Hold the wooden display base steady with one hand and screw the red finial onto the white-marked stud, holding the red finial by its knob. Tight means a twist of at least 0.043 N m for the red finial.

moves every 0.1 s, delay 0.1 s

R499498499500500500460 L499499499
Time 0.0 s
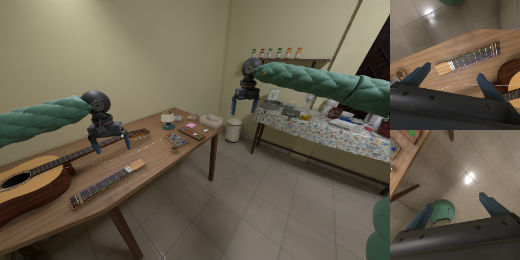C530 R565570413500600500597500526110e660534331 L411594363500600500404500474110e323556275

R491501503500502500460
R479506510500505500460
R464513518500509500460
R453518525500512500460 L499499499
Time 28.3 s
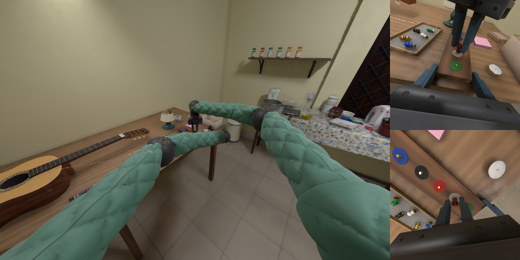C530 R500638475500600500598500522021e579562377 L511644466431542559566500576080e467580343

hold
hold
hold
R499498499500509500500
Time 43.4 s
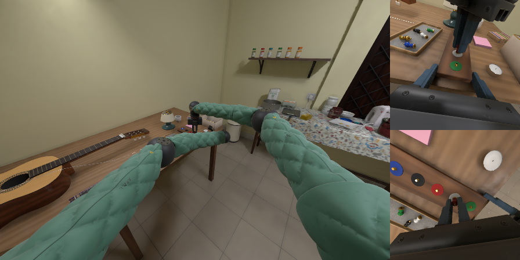C530 R500639475500600500600500502014e579564377 L511645466432542559566500575080e468581343

R500498499500558499500
R500498498500558500500
R500498498500557500500
R500498498500558500500
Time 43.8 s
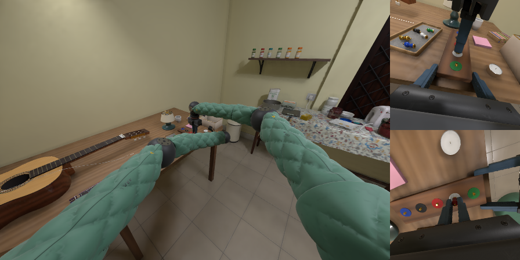C530 R500640475500600500563500422014e579563377 L511645466432542559566500575080e468581342

R500498498500558500500
R500498498500558500500
R500498498500557500500
R500498498500557499500e484503503
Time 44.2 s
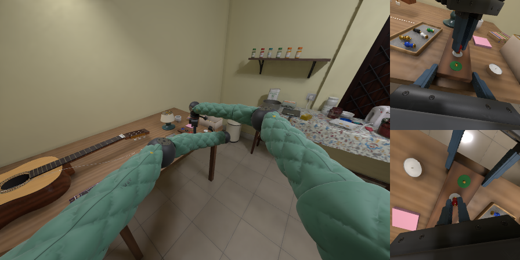C530 R500640475499600500486500401014e579562377 L511645465431542559566500575080e468581342

R500498498500557500500
R499498498500558500500
R500498498500558500500
R499498498499558500500
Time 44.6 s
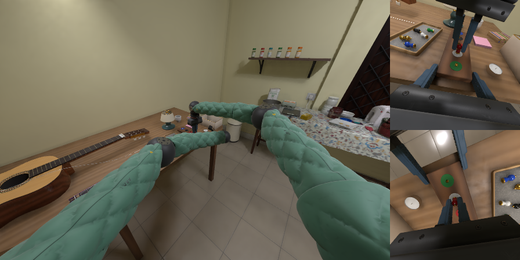C530 R500639475500600501419500442014e579560377 L511645465431542559566500576080e468581343

R499498498499557500500
R499498498500557500500
R499498498500557500500e487503502
R499498498500556500500
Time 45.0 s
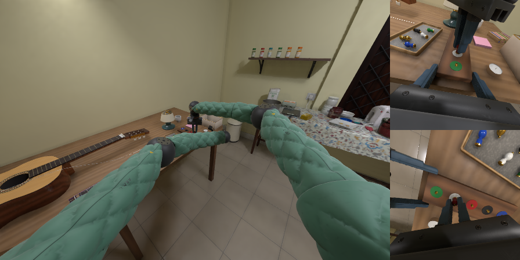C530 R500639475500600500402500520014e578559377 L511645465431542559565500576080e467581343

R499498498500557500500
R499498498500558500500
R499498499500557500500
R499498499500557500500
